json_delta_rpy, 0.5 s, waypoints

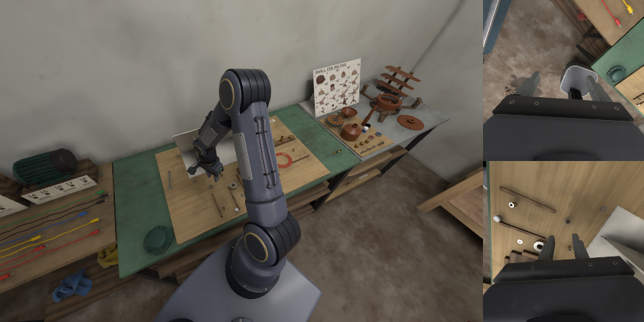R 434 -292 97, 0 0 -100, 99 14 0, 34. L 436 400 324, 0 -1 -100, 26 -96 1, 92. Base. Head -46 52. Camera 25 -55 793, 43 -45 -78, -72 -69 0

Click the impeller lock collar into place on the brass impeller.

{"right": {"position": {"x": 9.5, "y": 16.8, "z": -26.7}, "rotation": {"roll": -0.1, "pitch": -0.2, "yaw": 1.9}}, "left": {"position": {"x": -0.2, "y": 0.1, "z": 0.0}}, "base": {"forward": 0.1, "left": 0.1, "turn_left": 0.0}}
